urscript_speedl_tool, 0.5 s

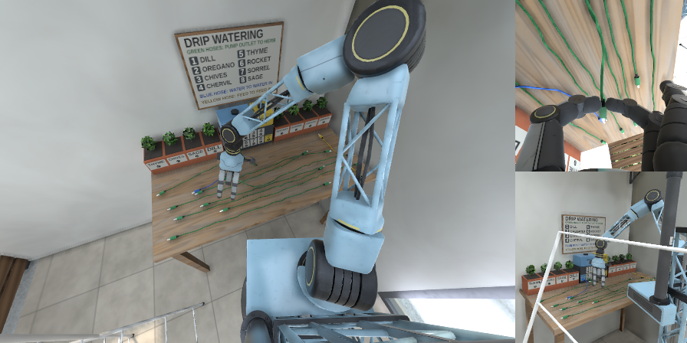R -136 701 470, -18 98 -13, -5 -14 -99, 6, tips 0 -12 157, 30 105 171, 0 17 159, -30 105 171. Base. Head -2 54. Camera 1605, 0 81 59, 100 0 0

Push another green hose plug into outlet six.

speedl(in_tool([0.095, -0.200, -0.027, -0.03, -0.18, 1.12]), a=5)
rq_move(255)
set_thumb([0.000, 0.007, -0.003])
set_index([0.000, -0.011, 0.007])
set_middle([0.000, -0.009, -0.006])
set_ring([0.000, -0.010, 0.005])
set_base([0.000, 0.000, 0.000])
set_head([0.00, 0.00])
